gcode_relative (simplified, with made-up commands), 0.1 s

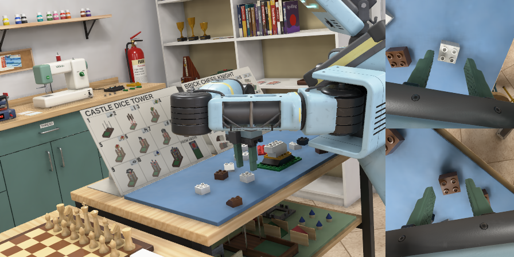R 359 -215 881, 1 0 -100, -75 66 -1, 48. L 420 180 883, 0 0 -100, -99 14 0, 48. Base. Camera -439 1209 1328, 70 -68 -23, -71 -69 -12

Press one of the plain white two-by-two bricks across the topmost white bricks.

G4 P0
